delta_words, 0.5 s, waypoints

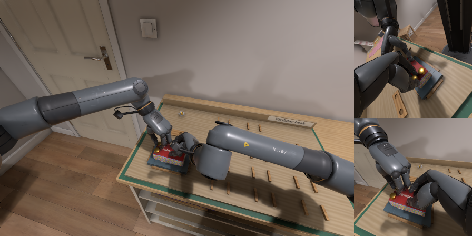R -13 465 325, -59 79 16, 26 0 96, 14, tips 17 32 124, 25 62 124, 6 62 124, -13 40 66. L -67 471 360, 0 100 -1, -84 0 55, 10, tips 20 -31 123, 25 -59 124, 6 -57 124, -13 -42 57. Base. Camera 558, 0 68 73, 100 0 0

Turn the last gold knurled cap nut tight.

R right 1 down 3 tipaway 0 open 1t500500500i500500500m500502501r500500501 L right 0 tipaway 0 open 4t501501500i500497500m500498500r500500500
